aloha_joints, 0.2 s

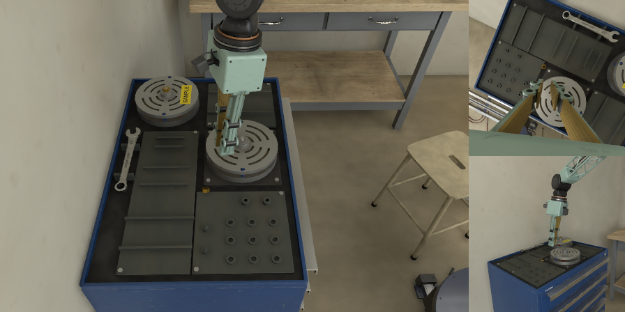R joints 12 48 68 10 59 -34, 1003 -152 121, 11 13 -99, 30 -95 -9, 22. Torso joints 163. Camera 991 469 763, -1 -67 -74, -100 1 0
[0.207, 0.843, 1.190, 0.174, 1.033, -0.594, 0.12, 0.163]

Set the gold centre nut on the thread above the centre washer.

[0.205, 0.847, 1.188, 0.215, 1.018, -0.957, 0.12, 0.163]
